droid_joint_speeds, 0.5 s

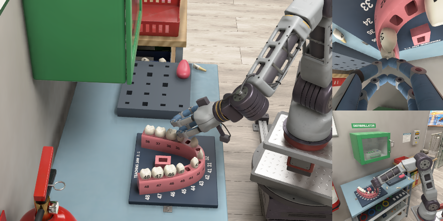R joints 14 14 111 -61 62 26, 764 -313 107, -5 -78 -62, 100 -9 3, 0, tips 18 -5 147, 18 7 147, -18 5 147, -18 -7 147. Torso joints 166. Base. Camera 1925 143 1100, -73 -32 -60, -41 91 3

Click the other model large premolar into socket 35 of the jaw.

[0.00, 0.03, 0.02, -0.02, -0.02, 0.05, 1.00, 0.000, 0.058, -0.055, 0.000, -0.073, -0.087, 0.000, -0.073, -0.086, 0.000, 0.074, -0.085, -0.001, 0.000, 0.000, -0.002]
